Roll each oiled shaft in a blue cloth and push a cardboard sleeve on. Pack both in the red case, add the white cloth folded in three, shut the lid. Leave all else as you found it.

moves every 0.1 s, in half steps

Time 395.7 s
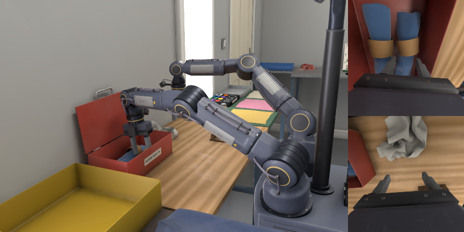C516 R497612622500600500546500589088e575553608 L459628553513599493588485455054e508565503

L503452501504500507500
L504450500504500507500
L505450502505500509500
L507452501505500509500
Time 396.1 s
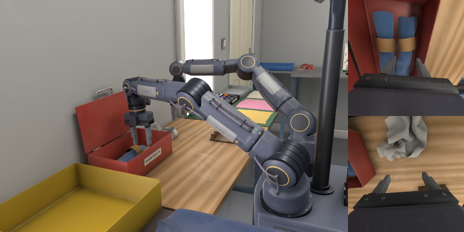C516 R497612622500600500546500589088e575553608 L460617554507600496589492455054e511558501

L506454499505500509500
L504464500504500507500
L504474498
L504488498501500502500
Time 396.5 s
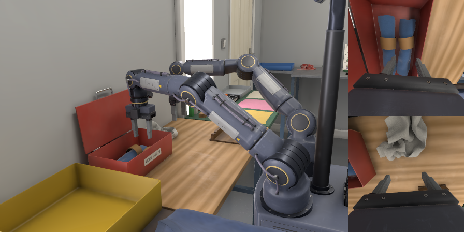C516 R497612622500600500546500589088e575553608 L460611554503600498589496455054e513553499

L502494499
hold
hold
R501500502500496500500
R501502502500490500497
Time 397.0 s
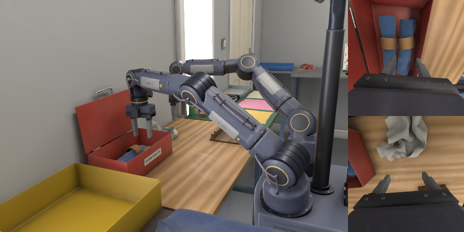C516 R497612622500600499545500589088e574553608 L460610554503600498589497455054e513553498

R499506507500480500500
R498508510500474500500
R498510513500468500500
R496512513500464500500
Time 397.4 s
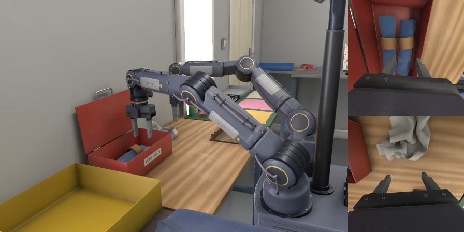C516 R496614624500600499528501596085e573555609 L460610554503600498589497455054e513553498

R494512514501460502494
R495512516501460502491e490524512
R497512515500460500500e490526512
R497514515500462500500
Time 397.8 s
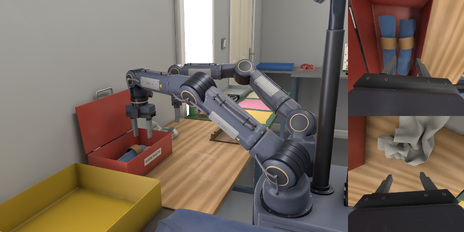C516 R495617627500600499500501600076e572559611 L460611554503600498589497455054e513553498

R496512513500462500500
R496512513500462500495
R496512513501464502500
R498512513501464502497
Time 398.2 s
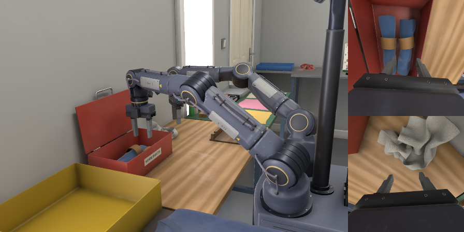C516 R494620631500600499472501596071e570562612 L460611554503600498589497455054e513553498

R497510515502464499500
R496512513502462499497
R496514513500460500500
R497512515501462502497
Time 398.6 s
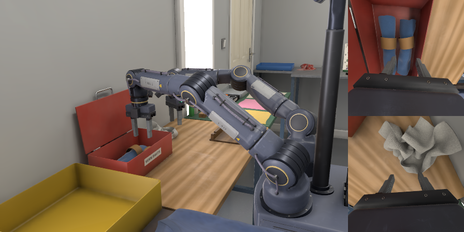C516 R493623634500600499447501585065e568566613 L460611554503600498589497455054e513553498

R497512515500462500500
R496512513500462500497
R496512513500460500500
R496512513501462502500
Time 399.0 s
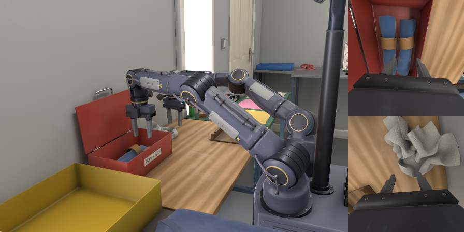C516 R491626637500600499425501566059e566569613 L460610554503600498589497455054e513553498

R496510513501464502500
R498510513500468500497
R499508507500478500500
R499504503500488500500
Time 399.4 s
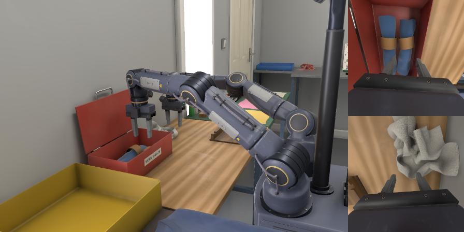C516 R490628640500600499412500548056e564573613 L460611554503600498589497455054e513553498

R500500500500494500500
hold
R504498498
hold
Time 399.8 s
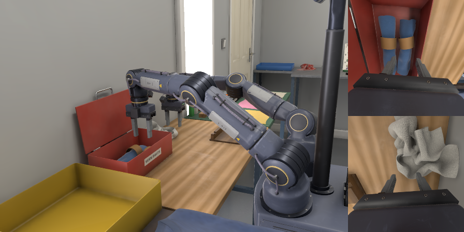C516 R490628640500600499411501546056e564573613 L460610554503600498589497455054e513553498

hold
R503500496500500500497
R503506494500500500493
R503510492
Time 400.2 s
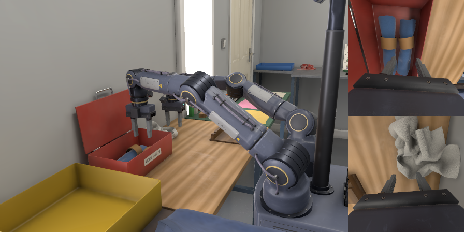C516 R490629640500600499411501546056e564573613 L460610554503600498589497455054e513553498

R503512489501500502490
R502514487
R503514489500500500497
R503514492
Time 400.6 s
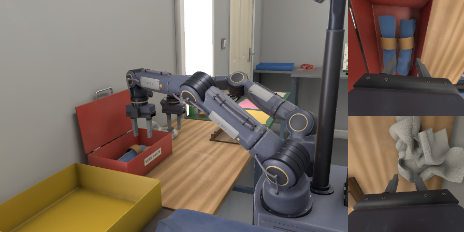C516 R491632638500600499411500546043e566572615 L461610554503600498589497455054e513553498

R503516494
R504518495e502514508
R503520496
R501522497
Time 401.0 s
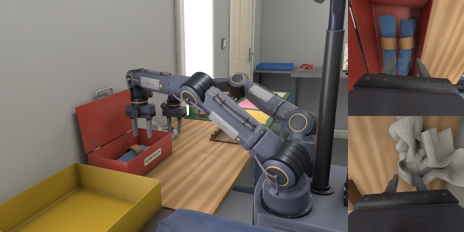C516 R491636638500600499411500546043e566574616 L460611554503600498589497455054e513553498

R501520497
R502514499
R502508499
hold
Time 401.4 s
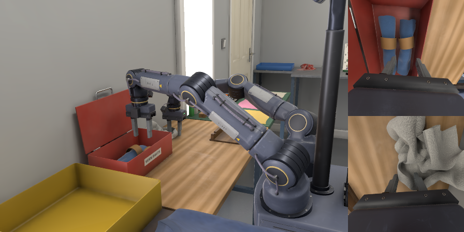C516 R491640638500600499411500546043e566575617 L460610554503600498589497455054e513553498

hold
R504498498500500500497
R502498499
R502498499500500500491
R499498498
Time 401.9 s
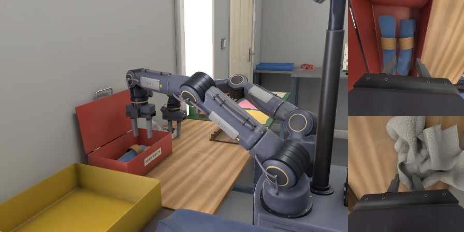C516 R491640638500600499411501546034e566575617 L460610554503600498589497455054e513553498

R499498498500500500490
R499498498501500502490
R500498500501500502497
R500498500
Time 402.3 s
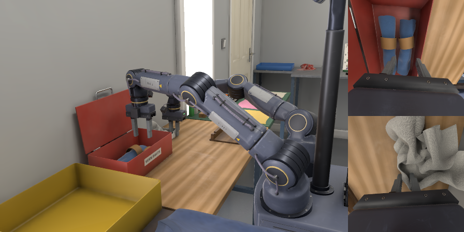C516 R490640638500600499411500546021e566575617 L460610554503600498589497455054e513553498

R500498500500500500493
R499498498
R500498500
hold
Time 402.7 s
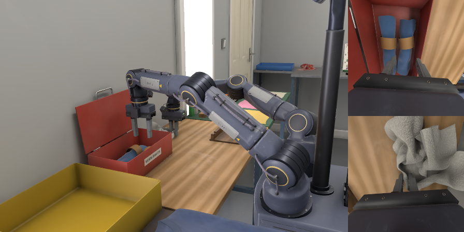C516 R490640638500600499411500546014e565576616 L460610554503600498589497455054e513553498

hold
R501500497502500499497
hold
R501498497500500500500
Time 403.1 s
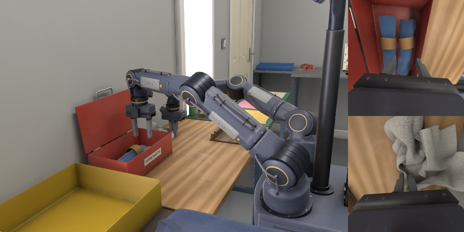C516 R490640638500600500411500546011e565576616 L460610554503600498589497455054e513553498

R502498499
hold
hold
R502498499
R502498499500500500494
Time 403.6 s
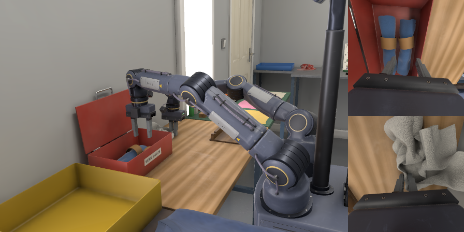C516 R490640638500600500411500546011e565576616 L460610554503600498589497455054e513553498

R502498499500500500494
R501498497500500500494
hold
hold
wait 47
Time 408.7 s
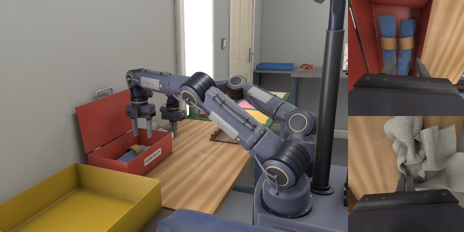C516 R490640638500600499411500546003e565576616 L460610554503600498589497455054e513553498

R504492498501500502500 L504498495502500499500
R503484496 L507496492504500498500
R503472494502500504500 L511492487506500499500
R504460491504500507500 L516492483508500498500
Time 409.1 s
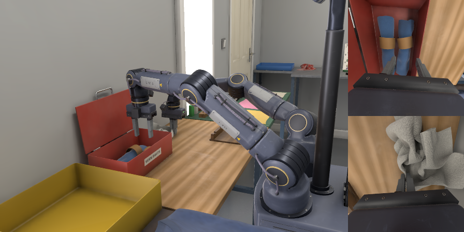C516 R490636638498600500411498545003e566574616 L462610553504600501589497455054e514551496

R506446490505500509500 L522488477512500496500
R507434487506500511500 L527486474513500495500
R506430486506500511500 L530484471515500494500
R508430485506500511500 L532484470515500494500
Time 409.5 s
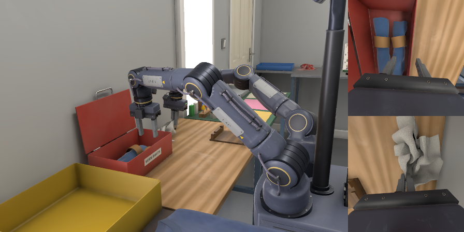C516 R491623635491599504412490546003e572565616 L467607548507599511589499455054e516545485

R506430481506500511500 L529484469517500493500
R508430476506500512500e532460497 L531486473517500493500
R508430471507500514500 L529490478517498493500e506484447
R510426468508500516500 L534492482519500490496e507488449
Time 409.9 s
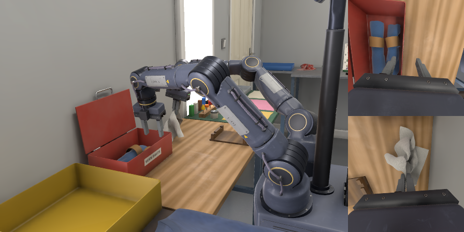C516 R492611631483598508413481545003e580555615 L473605543511597521589500455054e519539473

R510424463508500516500 L536496488523500488500e508492451
R512422462508500516500 L540498495527500486493
R512422462508500516500 L540500499528500485500
R512422462509500518500 L539502502528500485500
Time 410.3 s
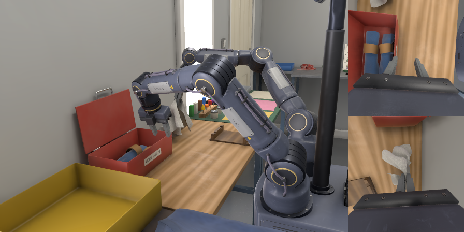C516 R495593623470594515416466543003e589545611 L481605542521589541589500455047e522537463

R512422462509500518500 L541504501530500484500
R512422462508500516500 L542504503532500483495
R513424460506500515500 L541504501530500484500
R514430457506500515500 L538502503527500486500
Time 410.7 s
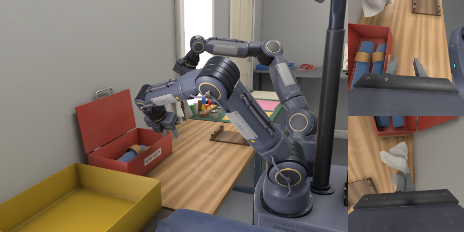C516 R497577615459589520421454541003e597537606 L490606543530575559589500455042e523537454

R515436456507500514500 L532500501523500488500
R517438455506500512500 L525500500519500490500
R516440453506500512500 L518502500514500493500
R518442452506500512500 L513500500509502495497
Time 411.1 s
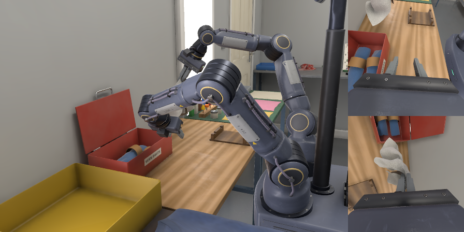C516 R500565605451584525426445539003e604532600 L494606543534565568589500455042e523539449

R516444453506500512500
R517444455506500511500e517490484 L504500500
R516444453506500511500
R517444455506500511500
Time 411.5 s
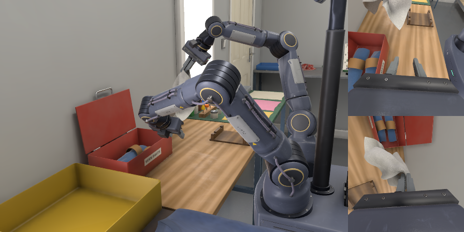C516 R503555597445579528430439537003e609529596 L495607543535565568589500455039e523539449

R518442452506500512500
R517446455506500512500
R515454460506500511500
R513462468504500507500
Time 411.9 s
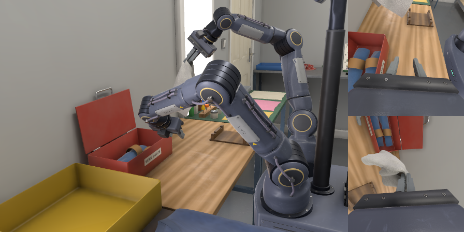C516 R506543587439572531436431533003e612527592 L495606543535565568589500454039e523539449

R510472477503500505500
R506482486502500504500
L502498499
R504496498
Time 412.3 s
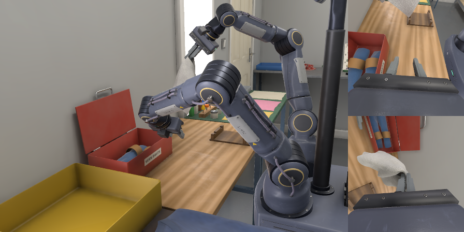C516 R507540584437571532437430533003e612526591 L495606543535565568589500454039e523539449

hold
hold
hold
hold
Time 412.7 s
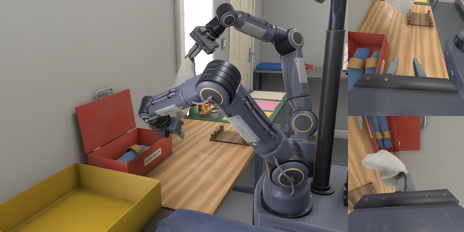C516 R507540584437571532437430533003e612526591 L495606543535565568589500455039e523539449

hold
hold
hold
hold
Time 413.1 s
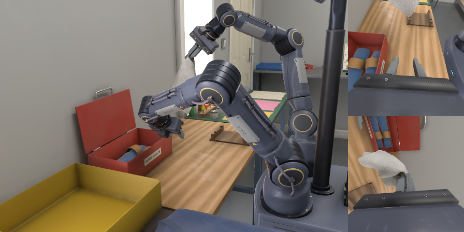C516 R507540584437571532437430533003e612526591 L495606543535565568589500455039e523539449

hold
hold
hold
hold
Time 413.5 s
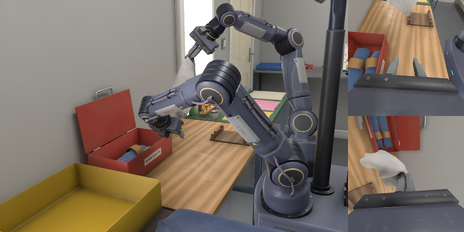C516 R507540584437571532437430533003e612526591 L495606543535565568589500455039e523539449

hold
hold
hold
hold
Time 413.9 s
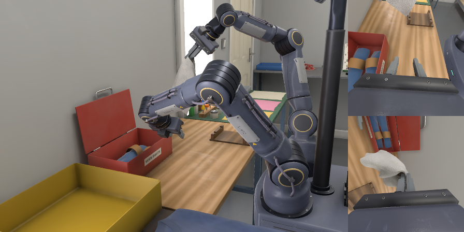C516 R507540584437571532437430533003e612526591 L495606543535565568589500455039e523539449

hold
hold
hold
hold
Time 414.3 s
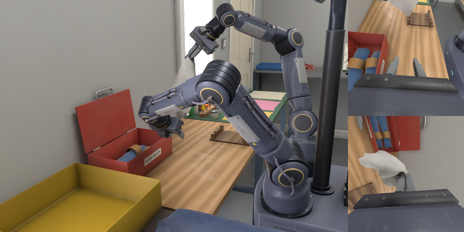C516 R507540584437571532437430533003e612526591 L495606543535565568589500455039e523539449

hold
hold
hold
hold
hold
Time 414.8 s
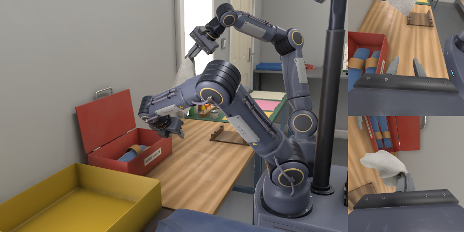C516 R507540584437571532437430533003e612526591 L495606543535565568589500455039e523539449

Le494508492
Le485518481
Le482524473
Le479528473
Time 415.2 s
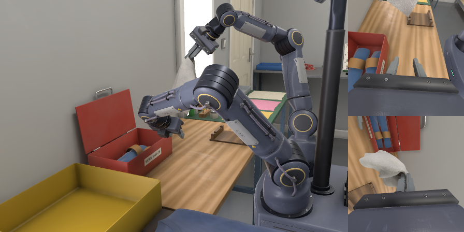C516 R507540584437571532437430533003e612526591 L495606543535565568589500455039e521542446

Le479530473
Le477534474
Le477536474
L503498501502498499500e481532476
